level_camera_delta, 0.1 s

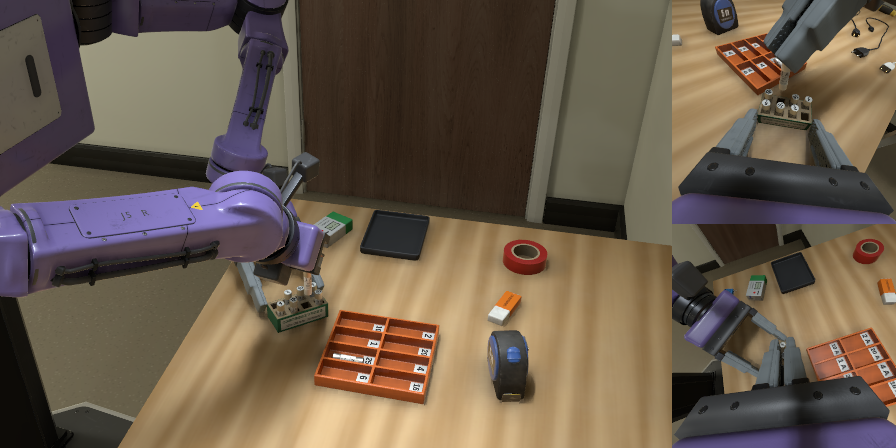R -43 588 808, 27 73 63, 92 0 -40, 9. L -73 664 841, 37 54 -75, -90 0 -44, 72. Camera 1486, -1 55 83, 100 1 0

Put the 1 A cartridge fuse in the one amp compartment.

R512497493489528507491 L500500500500500500490
